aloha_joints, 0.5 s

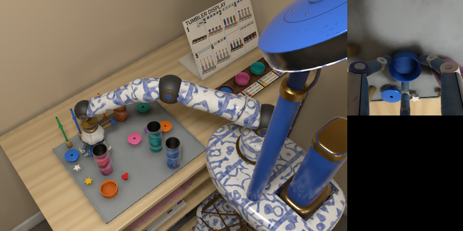R joints -37 68 17 50 -18 64 -92, 511 442 885, 0 1 -100, -81 58 0, 62, tips 0 -38 147, 33 20 147, -34 20 147. Torso joints 593. Base. Camera -294 674 2084, 48 -38 -79, -64 -77 -2
[-0.650, 1.190, 0.304, 0.865, -0.311, 1.116, -1.613, 0.43, 0.000, -0.038, 0.147, 0.033, 0.020, 0.147, -0.034, 0.020, 0.147, 0.593, 0.000, 0.000, 0.000]

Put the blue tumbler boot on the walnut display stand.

[-0.621, 1.090, 0.310, 0.987, -0.305, 1.097, -1.605, 0.32, 0.000, -0.033, 0.146, 0.028, 0.016, 0.146, -0.028, 0.016, 0.146, 0.593, 0.000, 0.000, 0.000]
